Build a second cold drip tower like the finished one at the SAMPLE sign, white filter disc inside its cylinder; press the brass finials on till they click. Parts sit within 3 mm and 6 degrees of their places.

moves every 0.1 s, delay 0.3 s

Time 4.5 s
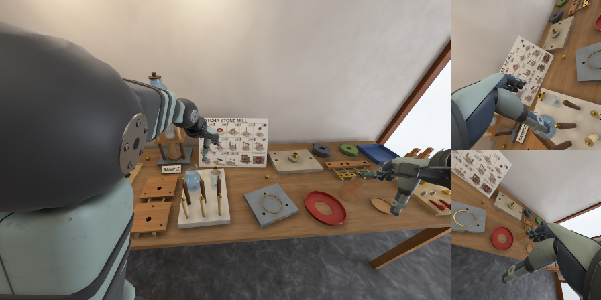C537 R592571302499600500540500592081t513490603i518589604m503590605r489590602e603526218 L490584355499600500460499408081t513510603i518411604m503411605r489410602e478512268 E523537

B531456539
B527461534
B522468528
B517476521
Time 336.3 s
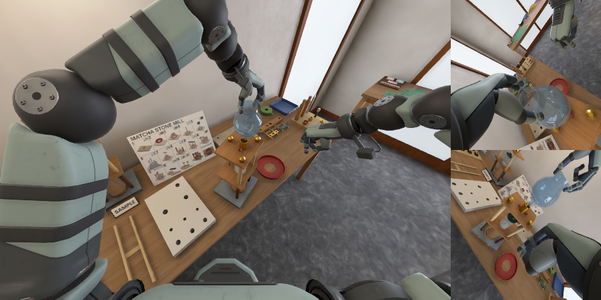C549 R567592327500600500422500562000t517537568i515539604m505536563r491534555e620548255 L522566348499600500418499443046t513493605i520435605m505435605r492464546e452529290 E500549

L497499498
L496499497
hold
L498499498
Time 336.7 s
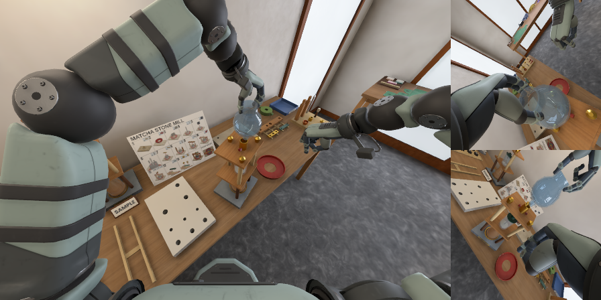C549 R567592327500600500422500562000t517537568i515539604m505536563r491534555e620548255 L521566348499600500418499443046t513493605i520435605m505435605r492464546e452529290 E500549

hold
hold
hold
hold
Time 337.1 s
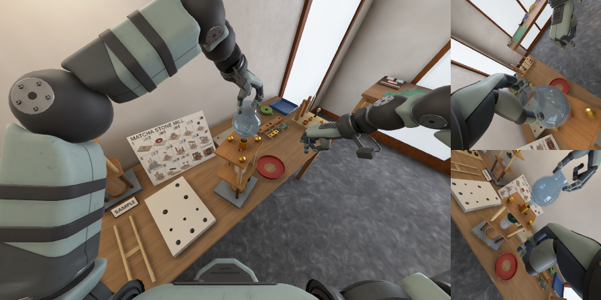C549 R567592327500600500422500562000t517537568i515539604m505536563r491534555e620548255 L521566348499600500418499443046t513493605i520435605m505435605r492464546e451529290 E500549

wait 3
L497501499500500499500
L497503499500500498500
L497504499
L497504499
L498505499
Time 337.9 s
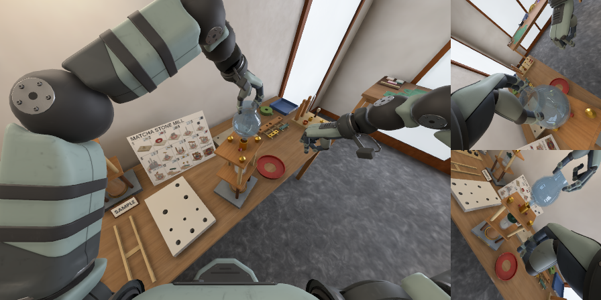C549 R567592327500600500422500562000t517537568i515539604m505536563r491534555e620548255 L521567348500600500418500443046t513493605i520435605m505435605r492464546e450530290 E500549

L499505498
L499505498
L498504498
hold
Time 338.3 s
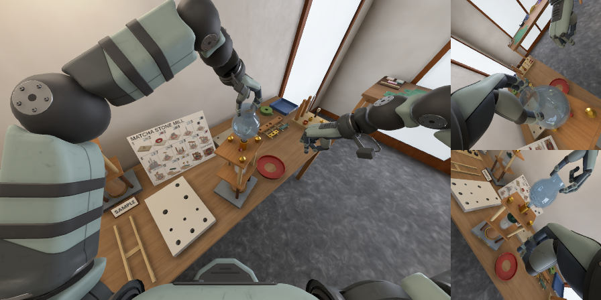C549 R567592327500600500422500562000t517537568i515539604m505536563r491534555e620548255 L520569348501600500418501443046t513493605i520435605m505435605r492464546e448531291 E500549

hold
hold
hold
hold
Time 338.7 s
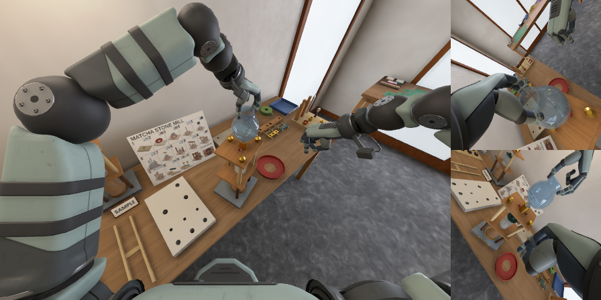C549 R567592327500600500422500562000t517537568i515539604m505536563r491534555e620548255 L520571348501600500418501443046t513493605i520435605m505435605r492464546e447532292 E500549

L500498498
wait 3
L499503498
L499507498
L499508499
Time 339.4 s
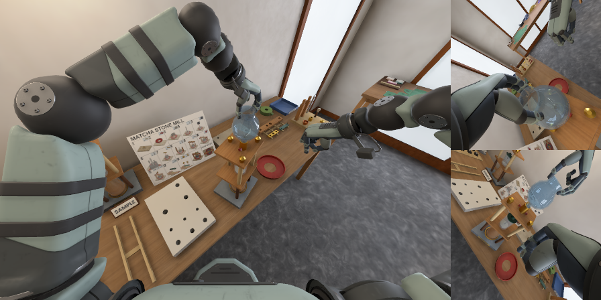C549 R567592327500600500422500562000t517537568i515539604m505536563r491534555e620548255 L520571348501600500418501443046t513493605i520435605m505435605r492464546e448532292 E500549

L499507499
hold
hold
hold
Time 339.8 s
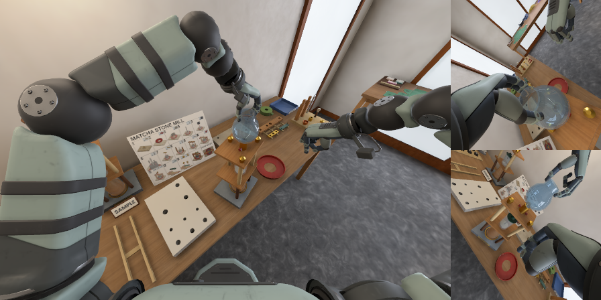C549 R567592327500600500422500562000t517537568i515539604m505536563r491534555e620548255 L521574348501600500418501443046t513493605i520435605m505435605r492464546e447533293 E500549

hold
hold
L498501498t501488499i499506499m500506498
L498500498t501500500i500501500m500501500
Lt500501500i500499500m500499500
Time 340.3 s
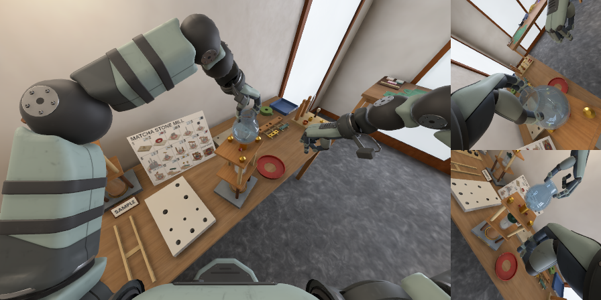C549 R567592327500600500422500562000t517537568i515539604m505536563r491534555e620548255 L521574348501600500418501443046t513493605i520435605m505435605r492464546e446534293 E500549

L499499499
L499492499t500499500i500499500m500499500
L499484498t500501500i500498500m500499500
L498475497500499499500t500504500i500494500m500495500
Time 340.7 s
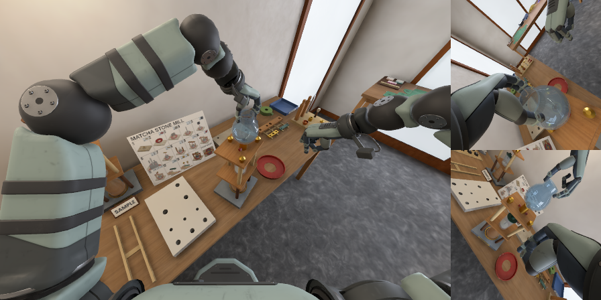C549 R567592327500600500422500562000t517537568i515539604m505536563r491534555e620548255 L521575348501600500418501443049t513496604i520434605m505434605r492464546e446534293 E500549

L496471497500496499500t500507500i500490500m500488500r500501504
L491474496500493500500t500507500i500489500m500488500r500502506
L485481494500491500500t500504500r500502507
L475491492500488500500t500501500
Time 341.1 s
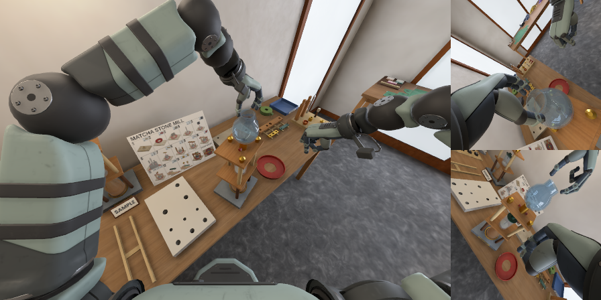C549 R567592327500600500422500562000t517537568i515539604m505536563r491534555e620548255 L520567348502600500419501442054t513498605i520430605m505431605r492464547e448531291 E500549

L466501490500486500500t500498500r500500503
L458512488500485500500r500500502
L453521487500484500500
L453526487500485500500e456507491
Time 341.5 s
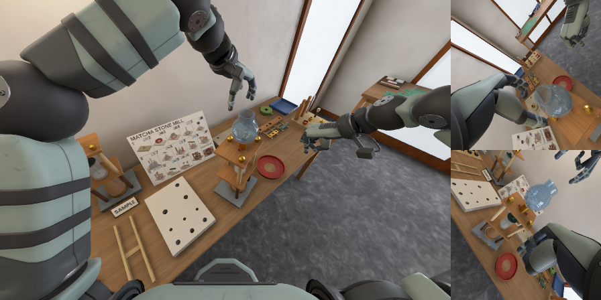C549 R567592327500600500422500562000t517537568i515539604m505536563r491534555e620548255 L513561346501600500429501430069t513503605i520421605m505421605r492466554e445526287 E500549

L455529488500486500500e460505487
L457531488500486500500e463509489
L457532488499486500500e466514492
L457533489499486500500
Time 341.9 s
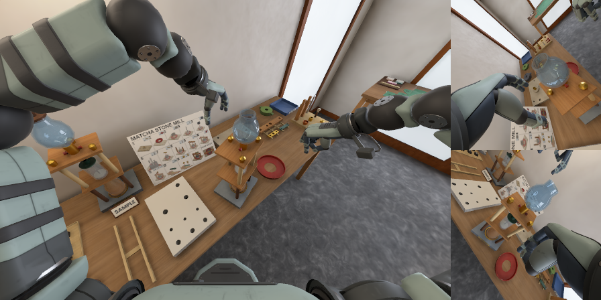C549 R567592327500600500422500562000t517537568i515539604m505536563r491534555e621548255 L494570341501600501447501415068t513501605i520420605m505421605r492466555e427528284 E500549

L457534490500487501500e471511487
L458533489500487501500e474511486
L458533488500487500500e474515487
L459534488500486500500e475519489
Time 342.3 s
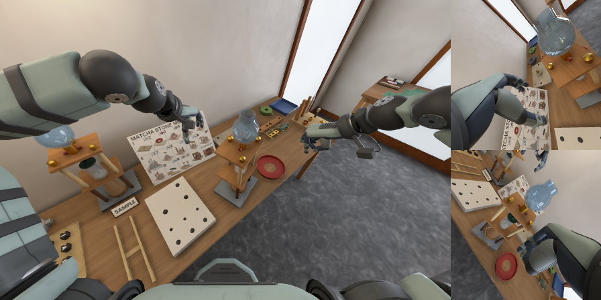C549 R567592327500600500422500562000t517537568i515539604m505536563r491534555e620548255 L476584337501600501466501406068t513501605i520420605m505421605r492466555e411534280 E500549

L459535489499486500500
L459535489499486500500
L459535488500486500500e481516486
L461535487500486500500e484515486
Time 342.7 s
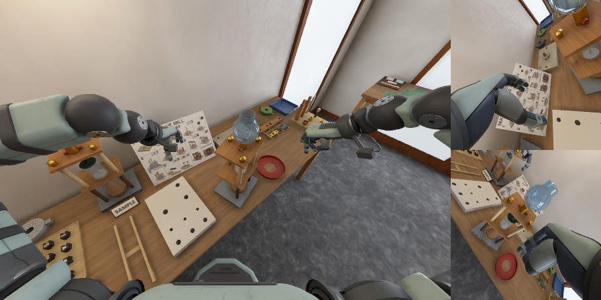C549 R567592327500600500422500562000t517537568i515539604m505536563r491534555e621548255 L458599333501600501485501401068t513501605i520420605m505421605r492466555e399540274 E500549

L461535487500486500500e484520487
L461535486500485501500e483524488
L461535485500484501500
L462536484500484500500
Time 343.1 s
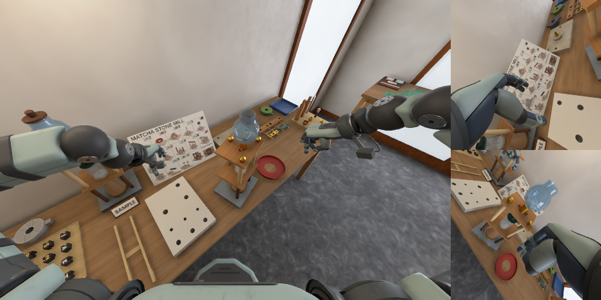C549 R567592327500600500422500562000t517537568i515539604m505536563r491534555e621548255 L441614328501600501506501400068t513501605i520420605m505421605r492466555e390547267 E500549

L462536483500483500500
L463535481500483500500
L464534479500482501500
L465534477499482501500
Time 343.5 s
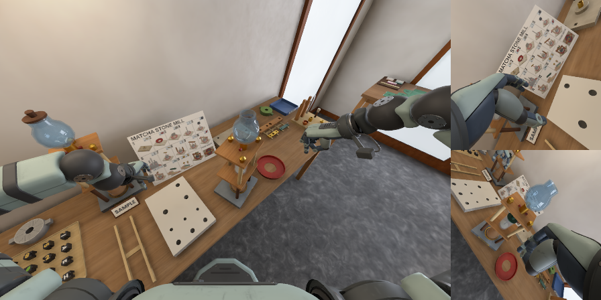C549 R567592327500600500422500562000t517537568i515539604m505536563r491534555e621548255 L424630322501600501529501404068t513501605i520420605m505421605r492466555e383558261 E500549

L467532476499482500500
L470530474500481500500
L473528472500481501500
L476526469500481501500
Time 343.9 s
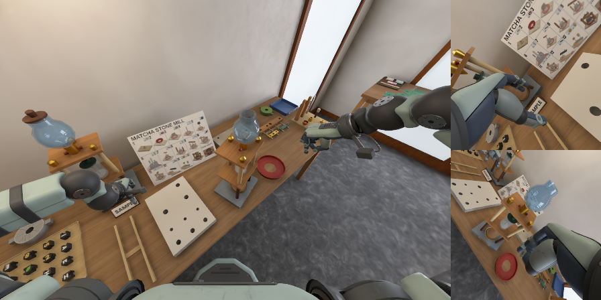C549 R567592327500600500422500562000t517537568i515539604m505536563r491534555e621548255 L409645313500600500553500415068t513501605i520420605m505421605r492466555e379568253 E500549

L478524468500481500500
L481521466500481500500
L484519463500481500500
L487517461500482500500
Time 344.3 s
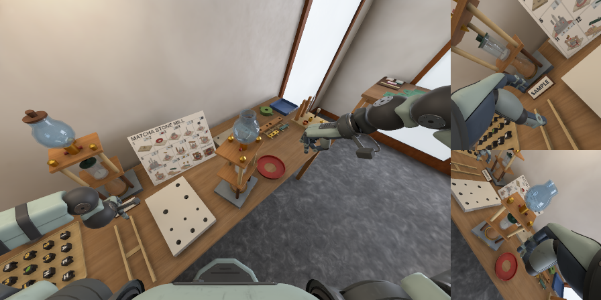C549 R567592327500600500422500562000t517537568i515539604m505536563r491534555e621548255 L396658299500600500577500436068t513501605i520420605m505421605r492466555e376576245 E500549

L488516458500481501500
L490514455500481501500
L492512454500482500500
L493510457500484500500
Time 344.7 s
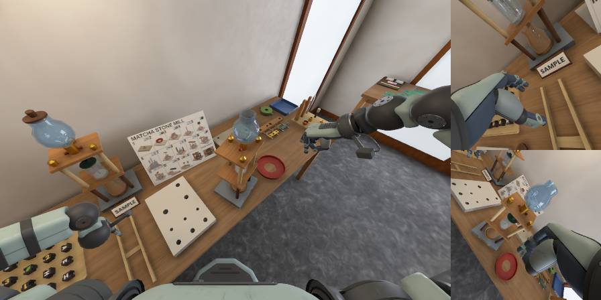C549 R567592327500600500422500562000t517537568i515539604m505536563r491534555e621548256 L390666283500600500592500460068t513501605i520420605m505421605r492466555e376578243 E500549

L494509462499486500500e500502497
L495509467499488500500e500499499
L496509471500491500500
Re499499501 L494508475500492500500e503475526
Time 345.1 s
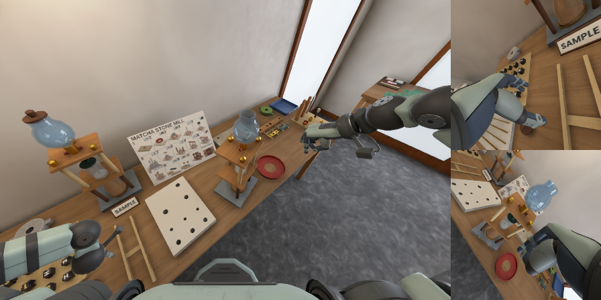C549 R567592327500600500422500562000t517537568i515539604m505536563r491534555e621548256 L388670267500600500598500481068t513501605i520420605m505421605r492466555e376580241 E500549

L492507476500492500500e507465546
L483504474500491502500
L480506469499489502500
L482510472499491500500
